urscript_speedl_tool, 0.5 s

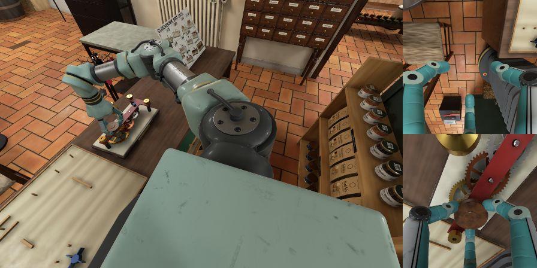R -390 554 457, 0 100 0, 94 0 -35, 45, tips 0 -28 146, 27 16 146, -29 17 146. L -475 392 -283, 0 100 0, -10 0 100, 75, tips 0 46 146, 39 -23 147, -40 -23 146. Base. Head -71 53. Camera 649, 0 80 60, 100 0 0

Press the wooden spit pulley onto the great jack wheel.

speedl(in_tool([-0.001, 0.002, 0.032, 0.00, 0.00, 0.00]), a=5) # right
rq_move(200) # right
set_thumb([0.000, -0.002, 0.002]) # right
set_index([0.000, 0.000, 0.000]) # right
set_middle([0.000, 0.000, 0.000]) # right
speedl(in_tool([-0.001, -0.002, 0.000, 0.00, 0.00, 0.00]), a=5) # left
rq_move(119) # left
set_thumb([0.000, 0.000, 0.000]) # left
set_index([0.000, 0.000, 0.000]) # left
set_middle([0.000, 0.000, 0.000]) # left
set_base([0.000, 0.000, 0.000])
set_head([0.00, 0.00])
